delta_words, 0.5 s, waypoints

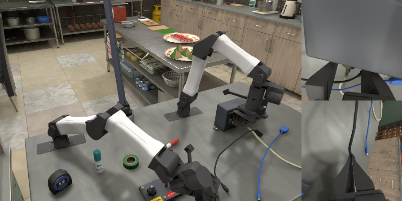R 227 640 562, 82 52 22, 55 -83 -11, 3. L 397 615 876, -3 100 -3, 85 4 53, 52. Camera 679, 0 50 86, 100 0 0

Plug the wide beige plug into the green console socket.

R right 0 tipaway 0 close 3 L away 2 tipaway 1 ccw 3 close 10
